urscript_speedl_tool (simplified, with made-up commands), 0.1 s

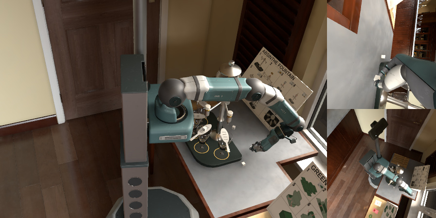R 492 1383 1254, -57 70 42, -59 1 -81, 3, tips 15 33 124, 16 59 126, 7 44 71. Base. Camera 1415, 2 67 74, 100 -4 0

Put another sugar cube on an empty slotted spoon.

speedl(in_tool([-0.114, 0.084, -0.131, 0.34, -0.07, -0.57]), a=5)
rq_move(255)
set_thumb([0.000, 0.000, 0.000])
set_index([0.000, 0.000, 0.000])
set_middle([0.000, 0.000, 0.000])
set_base([0.000, 0.000, 0.00])
